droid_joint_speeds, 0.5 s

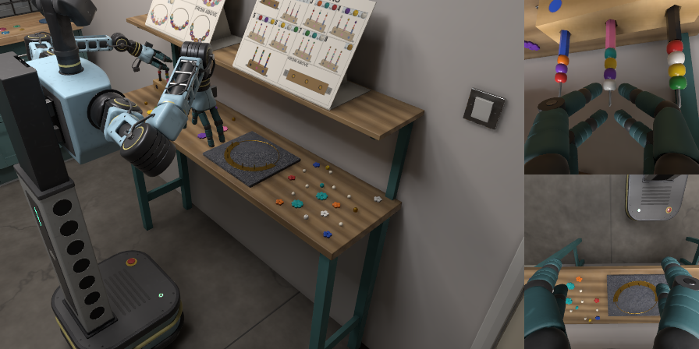R joints 66 110 -29 136 124 -109 -54, 251 -350 1072, 0 0 -100, 0 100 0, 112, tips 19 -66 131, 19 66 131, -19 66 131, -19 -66 131. L joints 61 85 -68 100 -91 27 87, 597 409 954, 80 -23 -55, 27 96 -1, 17, tips 19 15 131, 19 -18 131, -19 -13 129, -19 11 130. Torso joints 636. Base. Camera -361 -1271 1706, 55 60 -58, 74 -67 1

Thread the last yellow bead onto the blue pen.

[0.00, 0.00, 0.00, 0.00, 0.00, 0.00, 0.00, 0.00, 0.000, 0.000, 0.000, 0.000, 0.000, 0.000, 0.000, 0.000, 0.000, 0.000, 0.000, 0.000, -0.03, 0.15, -0.01, 0.12, 0.08, -0.05, -0.04, 0.79, 0.000, 0.003, 0.001, 0.000, 0.004, 0.001, 0.000, -0.008, 0.002, 0.000, 0.007, 0.002, 0.000, 0.000, 0.000, 0.000]
